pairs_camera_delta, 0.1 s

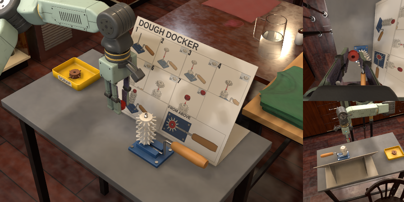R -85 3 1141, -1 77 64, 70 -45 55, 28. Camera 1723, 1 -77 -64

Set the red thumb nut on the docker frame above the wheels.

position x=+29 y=-14 z=-15 rotation rx=+0.4 ry=-6.9 rz=-5.7 grip=-5
